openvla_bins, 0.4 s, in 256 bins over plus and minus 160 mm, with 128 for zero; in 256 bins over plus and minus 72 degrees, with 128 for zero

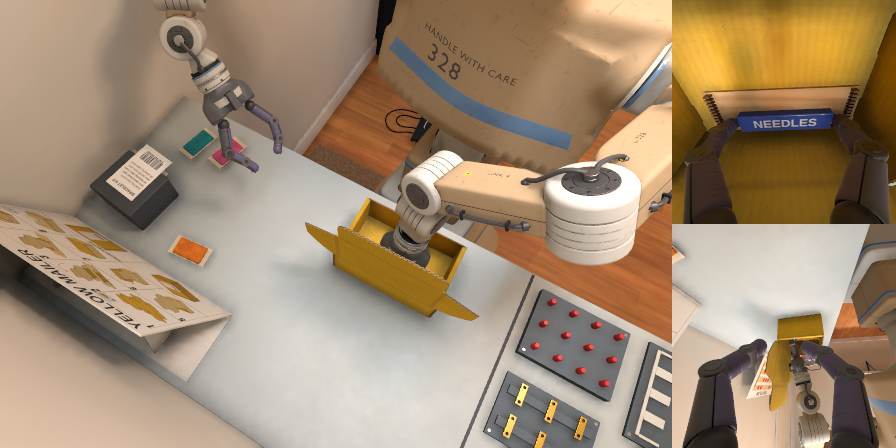R -134 -127 823, 47 74 48, 72 -64 28, 40, tips 0 -28 146, 0 28 147. L 111 110 881, -11 56 82, 87 46 -20, 111, tips 0 65 146, 0 -63 147. Base. Camera 873, 1 -41 -91

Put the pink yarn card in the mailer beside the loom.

128 128 128 128 128 128 82 128 128 128 128 128 128 128 125 123 128 128 128 228 128 129 128 128 128 128 128 128 128
